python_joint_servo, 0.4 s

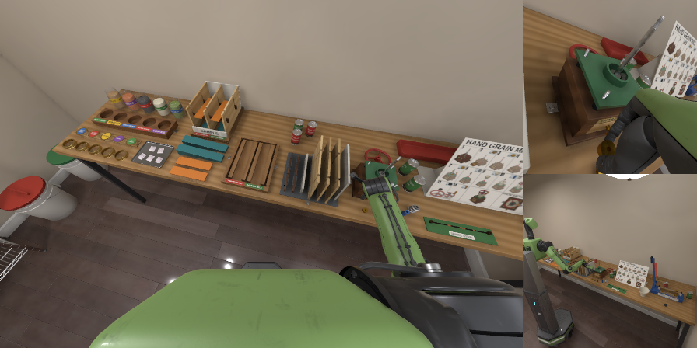R joints 0 34 89 -73 65, 445 -462 101, -1 -1 -100, 49 -87 0, 9, tips 15 29 124, 16 62 125, 6 45 62, -10 44 55. Torso joints 922. Base. Head 0 58. Camera 119 -1 803, 53 0 -85, 0 -100 0
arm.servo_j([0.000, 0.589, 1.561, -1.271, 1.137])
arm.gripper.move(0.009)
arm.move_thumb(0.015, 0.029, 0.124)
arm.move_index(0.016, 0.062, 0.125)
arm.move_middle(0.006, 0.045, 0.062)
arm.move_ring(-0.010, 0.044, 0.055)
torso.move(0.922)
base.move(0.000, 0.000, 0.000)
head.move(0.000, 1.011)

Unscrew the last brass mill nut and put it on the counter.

arm.servo_j([-0.087, 0.543, 1.481, -1.015, 1.030])
arm.gripper.move(0.000)
arm.move_thumb(0.016, 0.040, 0.121)
arm.move_index(0.017, 0.051, 0.122)
